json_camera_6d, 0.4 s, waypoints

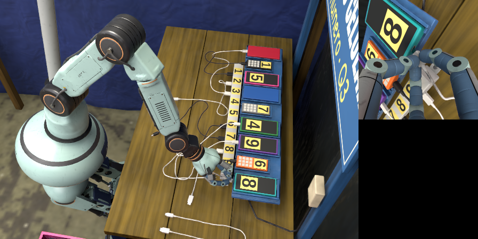R 161 195 1307, 68 56 48, -71 30 64, 5, tips 0 -7 143, 13 2 147, -12 2 146. Base. Camera 1232, -1 -62 -78
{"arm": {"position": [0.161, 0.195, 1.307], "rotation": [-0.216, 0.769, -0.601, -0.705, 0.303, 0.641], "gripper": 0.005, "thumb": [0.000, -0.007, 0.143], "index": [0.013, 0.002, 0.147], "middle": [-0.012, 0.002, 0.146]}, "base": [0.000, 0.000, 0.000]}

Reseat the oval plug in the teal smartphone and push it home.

{"arm": {"position": [0.159, 0.195, 1.307], "rotation": [-0.197, 0.772, -0.604, -0.711, 0.312, 0.630], "gripper": 0.000, "thumb": [0.000, -0.006, 0.143], "index": [0.000, 0.000, 0.141], "middle": [-0.001, 0.001, 0.141]}, "base": [0.000, 0.000, 0.000]}
